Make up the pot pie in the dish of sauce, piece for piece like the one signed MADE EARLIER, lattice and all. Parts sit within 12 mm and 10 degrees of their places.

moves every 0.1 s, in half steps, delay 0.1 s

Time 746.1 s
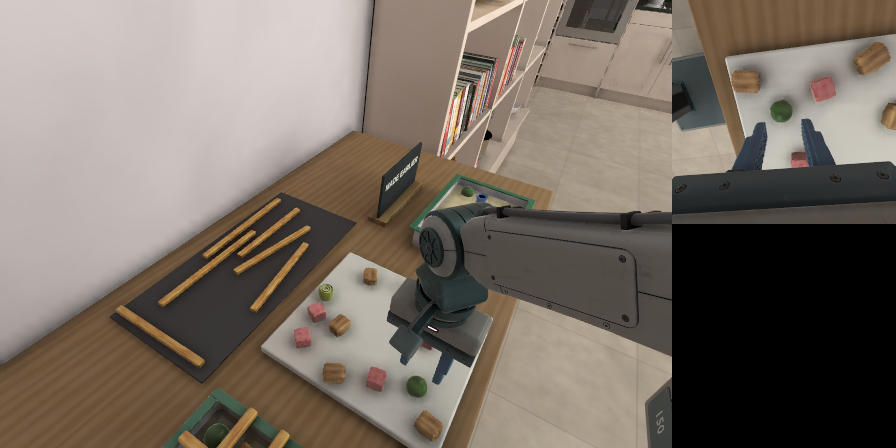C539 R537619319500600500419500559037e569517249

R500500500
hold
R500502500
R502516503
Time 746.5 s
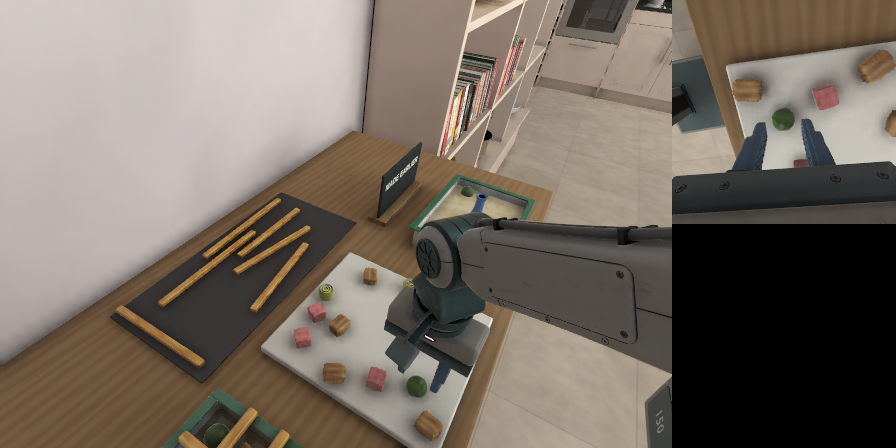C539 R537619319500600500419500559037e569517249

R504532505
R504534502
R503528500
hold
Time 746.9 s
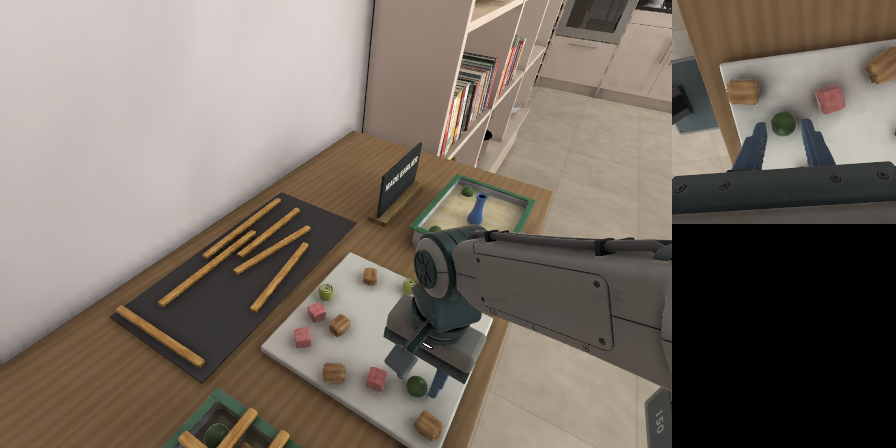C539 R538625319500600500419500559037e566519251

R500504500
hold
R500500500500498500493
hold
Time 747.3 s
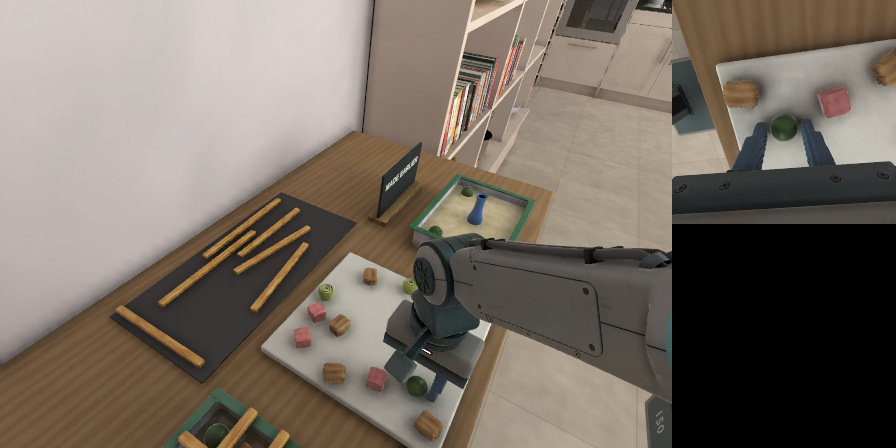C539 R538626319500600500419500559030e566519251

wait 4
R500500500500500500497
R500500500500500500497
hold
hold
hold
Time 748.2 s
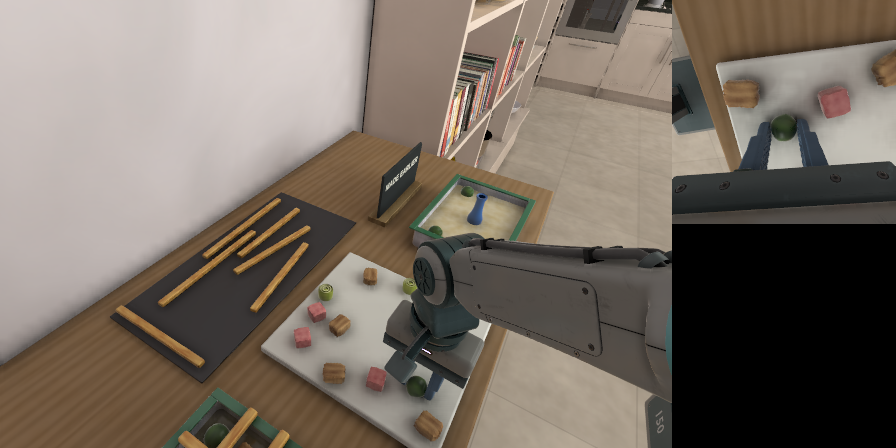C539 R538626319500600500419500558027e566519251

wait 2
R501478502e508494494
R505456506e518484494
R519450531e515476513
R536458560e505476536
